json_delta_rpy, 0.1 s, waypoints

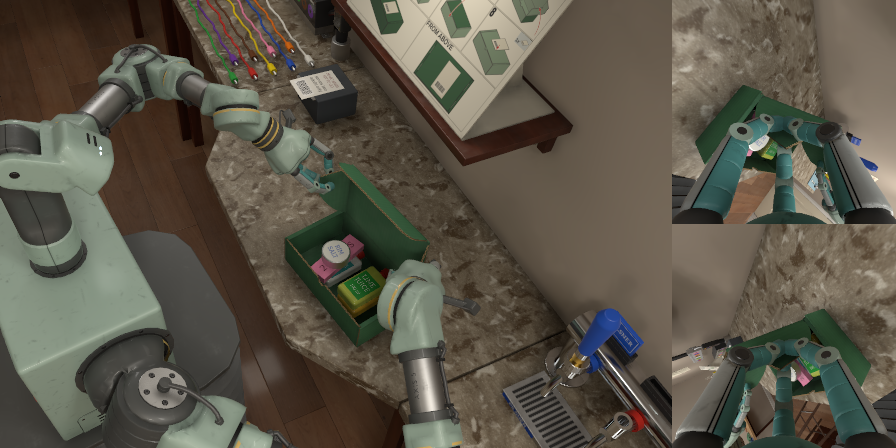R 534 -156 165, 56 45 -70, -78 0 -63, 0, tips 0 -5 146, 5 4 145, -9 5 147. L 522 118 164, 60 -39 -70, 78 7 63, 0, tips 0 5 145, 5 -4 145, -9 -5 146. Base. Camera 18 -571 1075, 39 50 -77, 84 -54 7

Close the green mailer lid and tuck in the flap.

{"right": {"position": {"x": -5.0, "y": 13.6, "z": -0.3}, "rotation": {"roll": -0.9, "pitch": 1.7, "yaw": -8.0}, "grip": 0.27, "thumb": {"thumb_x": 0.0, "thumb_y": 26.2, "thumb_z": -19.4}, "index": {"index_x": -31.0, "index_y": -18.7, "index_z": -29.5}, "middle": {"middle_x": 34.5, "middle_y": -19.8, "middle_z": -32.0}}, "left": {"position": {"x": -3.9, "y": -15.3, "z": -0.1}, "rotation": {"roll": 1.0, "pitch": 1.5, "yaw": 7.7}, "grip": 0.25, "thumb": {"thumb_x": 0.0, "thumb_y": -24.9, "thumb_z": -18.0}, "index": {"index_x": -30.4, "index_y": 18.5, "index_z": -30.1}, "middle": {"middle_x": 32.3, "middle_y": 18.3, "middle_z": -28.8}}, "base": {"forward": -0.3, "left": -0.6, "turn_left": 0.0}}
